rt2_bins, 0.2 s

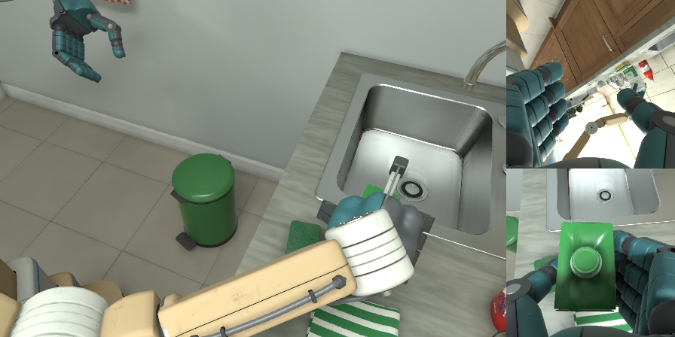R 796 -281 980, 50 42 -76, 63 -77 -1, 55, tips 0 -47 180, 43 34 183, 14 34 183, -14 34 183, -43 34 183. L 438 436 956, 22 -82 -53, 91 -2 41, 75, tips 0 53 181, 43 -48 184, 14 -48 184, -14 -48 184, -43 -48 184. Camera 477 -531 1550, 24 60 -76, 93 -38 0

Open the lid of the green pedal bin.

0 117 133 155 143 138 116 190 128 128 128 128 128 128 128 128 128 128 128 128 128 128 128 129 124 119 111 136 148 158 128 124 128 128 130 128 128 130 128 128 130 128 128 130 128
